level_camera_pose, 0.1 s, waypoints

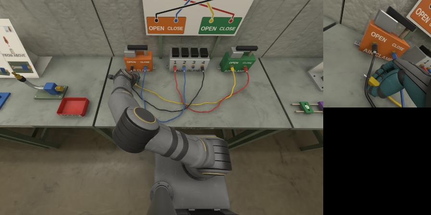R -163 601 481, -19 98 10, 46 0 89, 20, tips 13 23 105, 18 56 106, 3 55 106. Base. Head 0 62. Camera 617, 0 88 47, 100 0 0
R459650370481598510546500589020t500500500i500500500m500500500 B500500500 E500500

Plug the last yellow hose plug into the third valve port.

R460651370481598510546500589017t500507497i500496498m500499498 E496496
